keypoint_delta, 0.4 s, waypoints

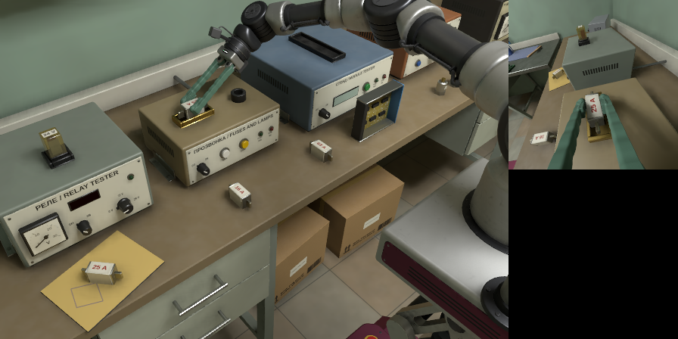R -157 604 936, -65 57 -51, -61 1 79, 27. Camera 776, -1 66 75, 100 1 0

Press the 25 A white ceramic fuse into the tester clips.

R499519499485501521517500479
